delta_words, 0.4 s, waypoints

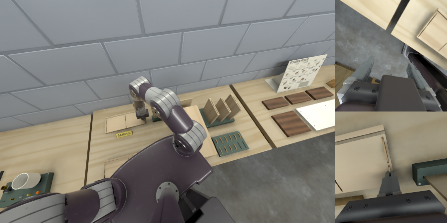R -196 868 421, 0 100 0, 97 0 25, 2. L -472 652 -194, 0 100 0, 82 0 57, 94. Base. Head -34 60. Camera 1678, 0 87 50, 100 0 0

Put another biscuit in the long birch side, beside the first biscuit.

R up 1 tipaway 0 open 16 L right 0
